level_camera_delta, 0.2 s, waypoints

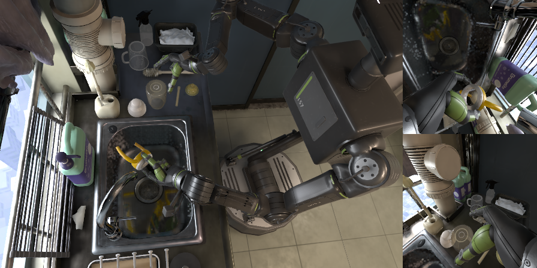R -46 849 631, -55 79 -28, -42 3 91, 96, tips 15 -12 123, 24 105 125, 6 106 125, -10 41 66, -21 39 59. L -91 874 325, -77 -7 64, 10 -99 2, 58, tips 15 -12 124, 24 -85 125, 6 -84 125, -10 -43 56, -22 -41 51. Base. Camera 1015, 9 89 44, 99 -10 0

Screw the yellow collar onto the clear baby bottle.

R498512507502502501500t500500500i500502500m500500500r500500500l500500500 L500500500500500500486t503464491i498520498m500519496r500500499l500500500 B500500500
